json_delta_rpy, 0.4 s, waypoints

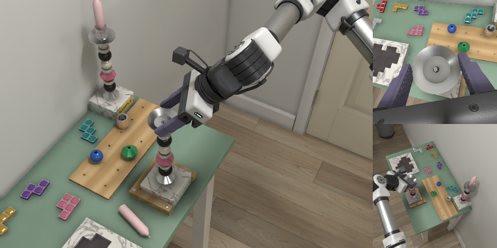R 740 199 257, 65 20 -73, 29 -96 0, 63. Camera 447 782 977, 26 -61 -75, -92 -40 1

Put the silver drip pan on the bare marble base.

{"arm": {"position": {"x": 0.1, "y": 0.0, "z": -5.8}, "grip": 0.52}}
